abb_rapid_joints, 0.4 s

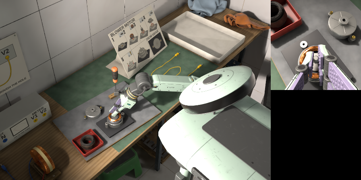R joints 76 92 -68 134 -78 69 6, 628 60 953, 34 47 -82, 82 -58 1, 7. Torso joints 613. Base. Camera -247 676 2148, 54 -47 -70, -65 -76 0
MoveAbsJ [75.6,91.8,-68.2,134.1,-77.6,69.2,6.3], vmax, fine, tool0;
g_MoveTo 7.2;
Set_torso [612.8];
Set_base [0.0,0.0,0.0];

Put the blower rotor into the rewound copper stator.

MoveAbsJ [75.5,91.9,-68.6,134.1,-77.8,69.3,6.4], vmax, fine, tool0;
g_MoveTo 33.4;
